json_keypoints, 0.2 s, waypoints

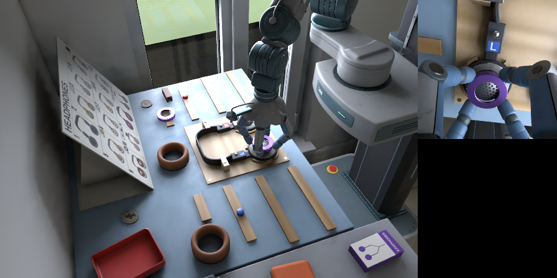R 386 62 39, 0 0 -100, -60 -80 0, 51, tips 0 -36 156, 35 0 157, 0 34 156, -35 0 157. Camera 716 716 768, -19 -69 -70, -95 31 -5
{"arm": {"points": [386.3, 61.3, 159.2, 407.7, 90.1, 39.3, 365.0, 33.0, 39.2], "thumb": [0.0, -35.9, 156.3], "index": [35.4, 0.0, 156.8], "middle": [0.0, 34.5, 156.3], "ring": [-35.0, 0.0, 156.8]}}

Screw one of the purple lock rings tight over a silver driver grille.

{"arm": {"points": [386.3, 61.4, 159.3, 408.2, 93.1, 39.3, 364.5, 30.0, 39.2], "thumb": [0.0, -38.3, 156.3], "index": [38.0, 0.0, 156.9], "middle": [0.0, 36.0, 156.3], "ring": [-37.5, 0.0, 156.9]}}
